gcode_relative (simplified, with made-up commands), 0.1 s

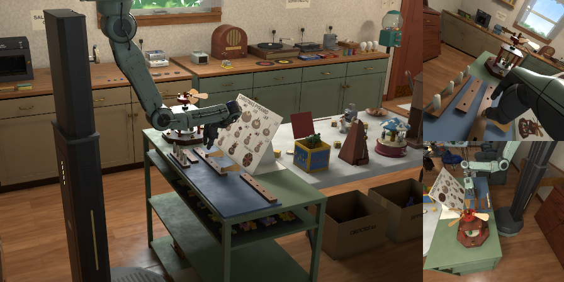R 527 103 894, -19 11 -97, 17 98 8, 11, tips 19 35 149, 20 78 150, 8 52 89, -13 48 80. Base. Camera -529 -1707 1772, 47 79 -38, 86 -51 1

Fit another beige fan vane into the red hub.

G91 G1 X-0.2 Y-1.4 Z-6.0 A0.0 B0.0 C0.0 S11.5
